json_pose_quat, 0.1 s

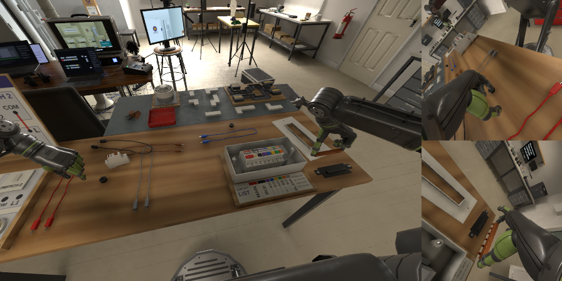R 384 -486 141, -26 -3 -96, 13 -99 0, 96, tips 14 -10 124, 26 138 103, 4 107 126, -10 40 66, -21 39 60. L 457 429 76, 0 1 -100, 25 97 1, 28, tips 15 -17 124, 15 -77 125, 6 -44 74, -10 -40 66, -21 -39 60. Camera 102 -13 563, 68 -11 -73, -16 -99 0
{"right": {"position": [0.384, -0.486, 0.141], "rotation": [0.007, 0.989, 0.064, -0.133], "gripper": 0.096, "thumb": [0.014, -0.010, 0.124], "index": [0.026, 0.138, 0.103], "middle": [0.004, 0.107, 0.126], "ring": [-0.010, 0.040, 0.066], "little": [-0.021, 0.039, 0.060]}, "left": {"position": [0.457, 0.429, 0.076], "rotation": [0.000, -0.126, -0.992, -0.004], "gripper": 0.028, "thumb": [0.015, -0.017, 0.124], "index": [0.015, -0.077, 0.125], "middle": [0.006, -0.044, 0.074], "ring": [-0.010, -0.040, 0.066], "little": [-0.021, -0.039, 0.060]}}

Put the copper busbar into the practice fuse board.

{"right": {"position": [0.392, -0.425, 0.140], "rotation": [0.005, 0.988, 0.063, -0.138], "thumb": [0.013, 0.010, 0.127], "index": [0.025, 0.138, 0.103], "middle": [0.004, 0.089, 0.127]}, "left": {"position": [0.456, 0.429, 0.076], "gripper": 0.029, "middle": [0.006, -0.044, 0.075], "ring": [-0.010, -0.041, 0.066]}}
